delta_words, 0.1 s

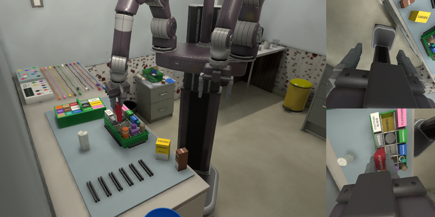R -201 529 932, -16 96 23, 83 0 56, 26. L 208 419 825, 0 100 0, -96 0 28, 94. Base. Camera 718, 1 50 86, 100 -2 0

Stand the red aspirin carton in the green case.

R right 1 down 16 near 1 tipaway 0 close 1 L right 0 B500500500
